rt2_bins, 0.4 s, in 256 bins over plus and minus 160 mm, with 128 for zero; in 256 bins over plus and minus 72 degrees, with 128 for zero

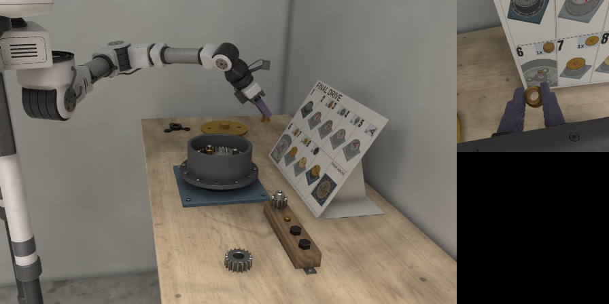R 864 -54 173, 61 -14 -78, -23 -97 -1, 22. Base. Camera 67 -1140 574, 48 79 -37, 86 -51 4

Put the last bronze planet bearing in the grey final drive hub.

0 62 91 127 128 128 124 227 128 128 128
